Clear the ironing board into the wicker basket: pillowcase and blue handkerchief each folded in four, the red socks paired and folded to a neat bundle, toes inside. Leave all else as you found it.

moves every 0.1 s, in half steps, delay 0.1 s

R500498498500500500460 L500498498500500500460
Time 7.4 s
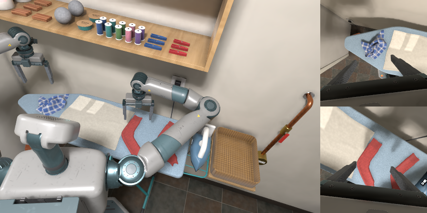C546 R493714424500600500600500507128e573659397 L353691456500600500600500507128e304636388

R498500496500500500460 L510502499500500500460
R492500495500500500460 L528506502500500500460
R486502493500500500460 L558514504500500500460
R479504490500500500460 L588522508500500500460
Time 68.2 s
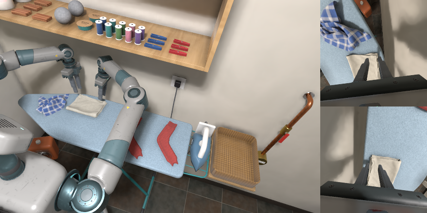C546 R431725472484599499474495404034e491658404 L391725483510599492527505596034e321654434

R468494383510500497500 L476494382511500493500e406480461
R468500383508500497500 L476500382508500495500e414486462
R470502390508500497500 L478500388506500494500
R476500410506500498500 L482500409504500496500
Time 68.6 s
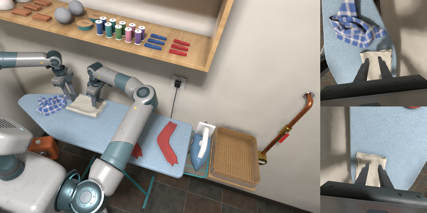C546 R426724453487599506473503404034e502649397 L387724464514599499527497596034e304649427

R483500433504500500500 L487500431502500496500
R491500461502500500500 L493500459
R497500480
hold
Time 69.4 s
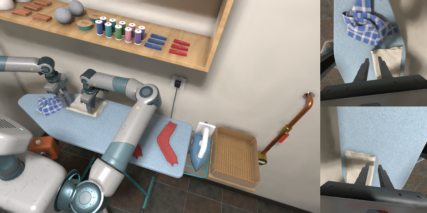C546 R423725442488599509473506404034e505645395 L385724453516599500527495596034e295649423

R502548502 L502548502
R504560504 L502558504
R504558502 L502558502
R502548500 L502548502
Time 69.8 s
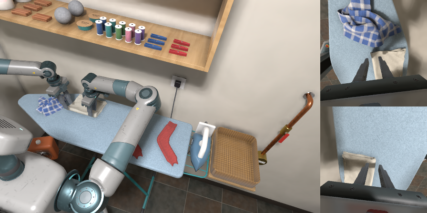C546 R423733443488599509473505404037e505649396 L385733454516599500527495596037e295652424

R500538498 L502538498e509514509
R500534498 L502532498
R502530498 L500530496
R502526498 L500526498
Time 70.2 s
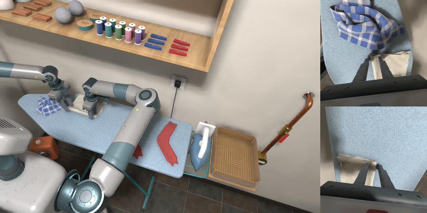C546 R423740443488599509473505404037e505654397 L385740454516599500527495596037e296655425

R502516498 L500518498
R502512498
R504512502 L502510504500500502500
R505512508498500500487 L503510508498500502487
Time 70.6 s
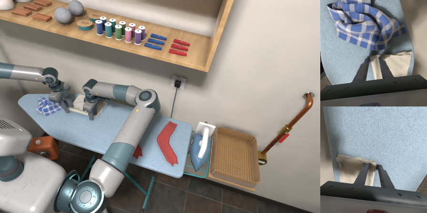C546 R423741443488599510473506404037e505655398 L385741454516599501527494596037e296656425

R505512512 L505510514
R507512519500500500476 L505512514498500502483
R507512517 L505512514
R507512515500500500493 L505512516500500500493
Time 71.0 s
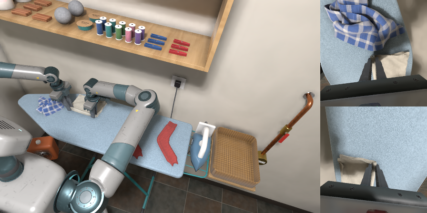C546 R424741445488599509473506404014e504656398 L386741456515599501527495596014e297656426

R507512515500500500493 L505512514500500500493
hold
hold
L500512504
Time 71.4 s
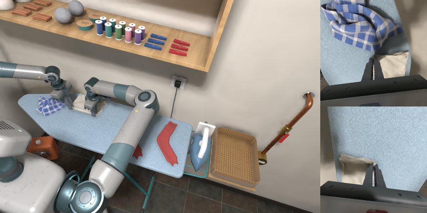C546 R424741447488599509474505404006e504657398 L386741457516599501527495596005e298657427

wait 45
R504510504 L500510504
R506496506498500502500 L500496506498500500500
R505478508e498488498 L501478508496500502500
R507454511496500502500 L503452510494500502500
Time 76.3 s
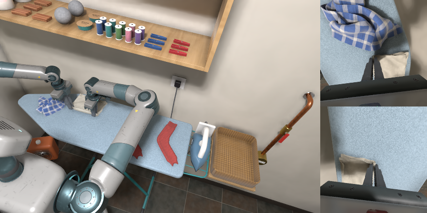C546 R424741447487599509474505404006e504657399 L386741458516599501527495596005e299657427

R508428505494500502500 L506428502494500502500
R507412492 L505410492496500502500
R507404482496498502500 L505404482496500502500e515454493
R508396469 L508396470
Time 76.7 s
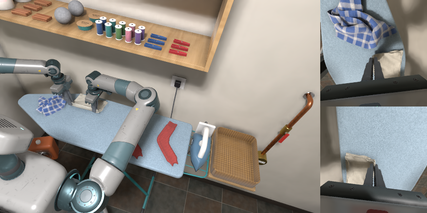C546 R425732449486599505473502404005e504652397 L387732459515599497527499596005e300653426

R513390459 L513390459
R522388441 L520388443
R531394428e537438453 L531394428
R546410415 L546410415
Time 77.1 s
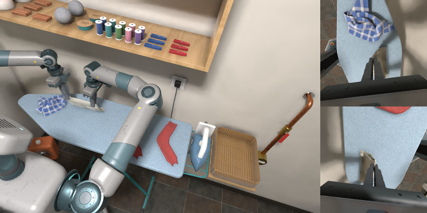C546 R427714443486599505474501403005e507643392 L389714454515599496527500596005e300644423

R559428406 L559428406e541442491
R571448401 L569448401e552444496
R577462397 L575460397e560448498
R582470395 L580468395e566454501
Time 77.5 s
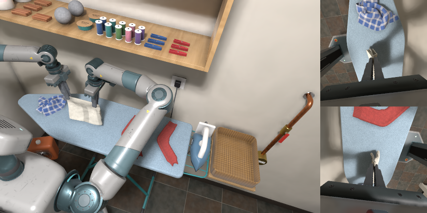C546 R434702431486599505474501403005e518634381 L396702441515599496527500596005e305634421

R582472393 L580472395e572454499
R582472393 L580472393e579452496
R580472395 L580472393
R580472393 L580472393
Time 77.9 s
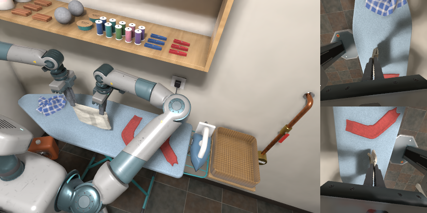C546 R449696412485599505474501403005e533632367 L411696422514599497527500596005e316625420

R580472395 L578472395
R577474397e565510398 L575474399
R573474405 L571474405
R560478422 L558478420e574462479
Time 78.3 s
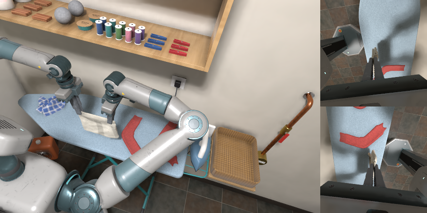C546 R463691394485599505474501403005e546634350 L424691405514599496527500596005e331617418

R542484441 L542484441e555472482
R522490465 L524490466
hold
R500498496
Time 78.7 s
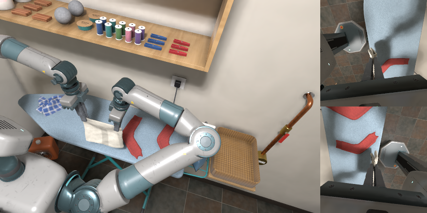C546 R471689384485599505474501403005e553636338 L433688394514599496527500596005e341611415

hold
hold
hold
hold
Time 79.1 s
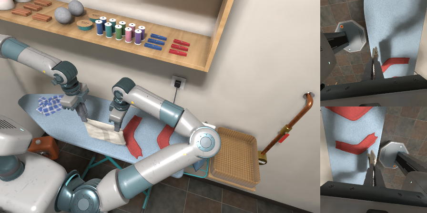C546 R472688383486599504474500403005e553636337 L433688394514599496527500596005e341610415

hold
R494498500 L494500502
hold
L494500500
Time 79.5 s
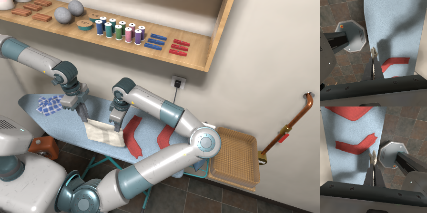C546 R472688383486599504474500403005e553636337 L433688394514599496527500596005e341611415

hold
hold
hold
hold
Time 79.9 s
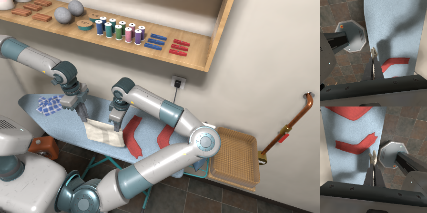C546 R471688383486599504474500403005e553636337 L433688394514599496527500596005e341611415

hold
B500497500
B500491500
B500484500
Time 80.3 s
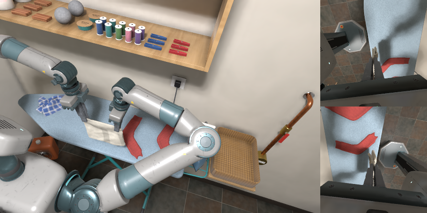C546 R471688383486599504474500403005e553636337 L433688394515599496527500596005e341611415

B499477500
L504498496500500502500 B499471500
L502498496 B499465500
B499460500
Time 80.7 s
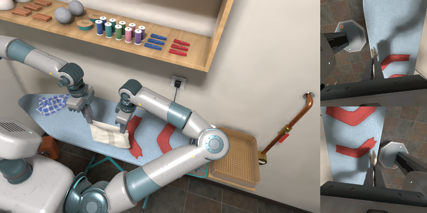C546 R480688381486599504474500403005e561636335 L442688391515599496527500596005e350611412

B499454500
B498449500
B498444500
B498440499
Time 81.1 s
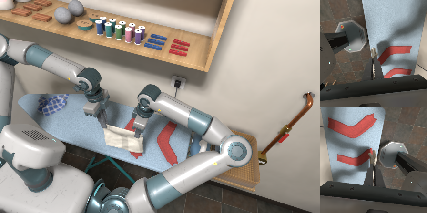C546 R498688376486599504474500403005e580636330 L460688386514599496527501596005e369611407

B499437499
B498434500
B498431500
B498428500
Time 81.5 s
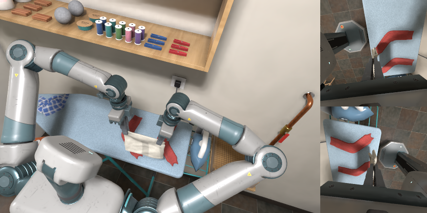C546 R524688368486599504474500403005e605636322 L486688378514599496527500596005e394611400

B498426500
B498425500
B498425499
B498426499
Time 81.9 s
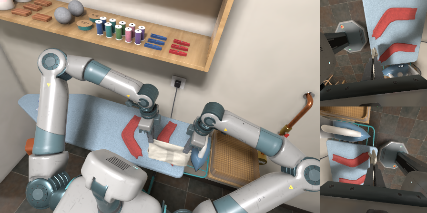C546 R550688360486599504474500403005e635636313 L512688371514599496527500596005e424611391

B498427500
R496498498 B498428500
B498430500
B498432500
